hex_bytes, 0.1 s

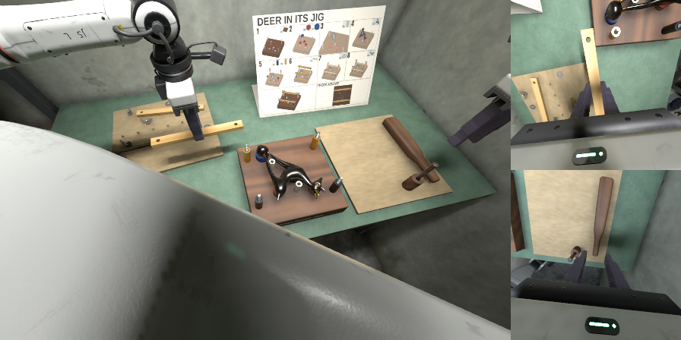R 506 378 314, 0 100 0, 98 0 22, 44. L -150 400 357, -1 100 0, 28 1 -96, 23. Base. Head 25 59. Camera 541, 0 86 51, 100 0 0

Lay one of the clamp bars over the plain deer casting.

800800800800800800A809378487DB7FA81582CFFF800800800800800
